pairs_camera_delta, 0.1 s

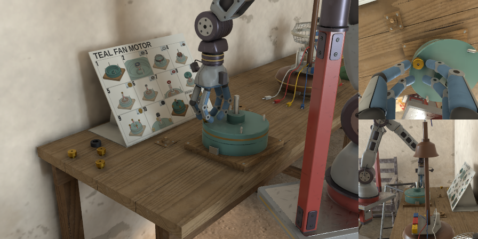R 88 -12 1140, 0 92 38, 80 -22 55, 30, tips 18 -22 146, 18 23 146, -18 16 144, -18 -15 144. Base. Camera 530, 0 -93 -38

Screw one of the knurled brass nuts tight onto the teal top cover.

position x=+6 y=-3 z=+6 rotation rx=+0.2 ry=-27.7 rz=-11.6 grip=-2 thumb thumb_x=+0 thumb_y=+0 thumb_z=+0 index index_x=+0 index_y=-1 index_z=+1 middle middle_x=+0 middle_y=+5 middle_z=+2 ring ring_x=+0 ring_y=-6 ring_z=+2
